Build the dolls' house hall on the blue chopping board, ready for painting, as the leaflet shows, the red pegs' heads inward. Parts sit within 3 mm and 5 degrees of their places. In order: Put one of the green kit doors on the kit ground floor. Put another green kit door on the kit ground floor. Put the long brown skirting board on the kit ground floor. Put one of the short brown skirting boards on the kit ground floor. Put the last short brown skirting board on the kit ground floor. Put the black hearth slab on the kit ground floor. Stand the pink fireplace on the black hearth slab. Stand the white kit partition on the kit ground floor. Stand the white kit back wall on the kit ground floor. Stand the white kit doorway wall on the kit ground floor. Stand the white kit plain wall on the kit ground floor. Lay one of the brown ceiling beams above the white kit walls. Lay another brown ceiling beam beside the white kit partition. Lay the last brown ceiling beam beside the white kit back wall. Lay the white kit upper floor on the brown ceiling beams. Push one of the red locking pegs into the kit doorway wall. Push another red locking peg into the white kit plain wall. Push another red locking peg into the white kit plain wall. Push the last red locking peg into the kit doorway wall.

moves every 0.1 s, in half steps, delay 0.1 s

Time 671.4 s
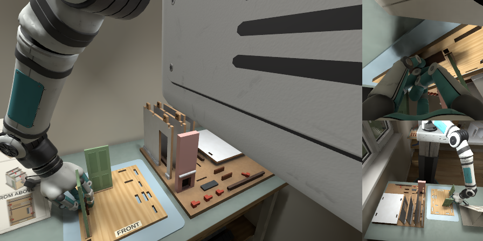C521 R431611352534593516578463551005t500495643i480507592m507512650r493511650l514504619e475479315

Rt500497500
R502498498t500499499
Rt500502498r504493496
Rt500507495m497495497
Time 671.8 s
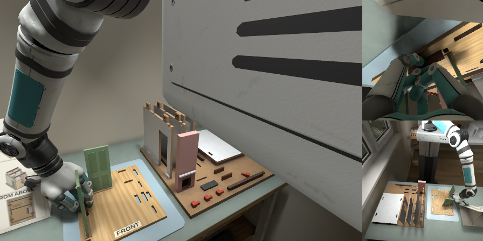C521 R431611352534593516578463551005t500491643i480507592m507509649r494509650l514504619e475479315

hold
R502496498
R502492498500500502500t500512493
R504486501493496515500t500517489
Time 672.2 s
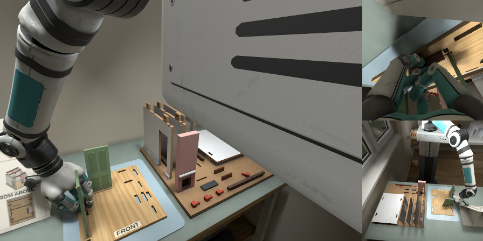C521 R431611352534593516578463551004t500493642i480507592m507510649r494509650l514504619e474478315

R508480501486492530500t500520487
R510482502488494530500t500520486r503492496
R506490501m498492496
Rt500513490m498490496r502488495
